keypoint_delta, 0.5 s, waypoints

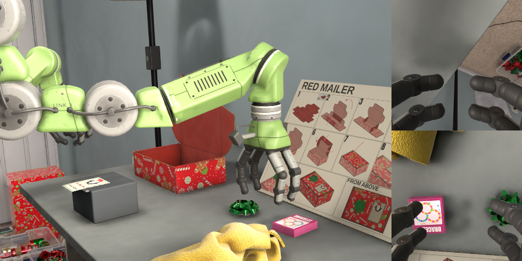R 129 334 1048, -1 100 1, -61 -1 80, 78, tips 18 -48 146, 18 47 147, -18 47 147, -18 -47 146. L -360 309 1507, 19 93 31, -85 0 52, 27, tips 18 21 130, 18 -22 130, -18 -21 131, -18 21 131. Base. Camera 1169, -1 19 98, 100 5 0

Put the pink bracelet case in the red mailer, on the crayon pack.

R522507453506499497499501504t500500500i500500500r500500500 L500500500496500502504500498i500499500m500500499r500500499 B500500500
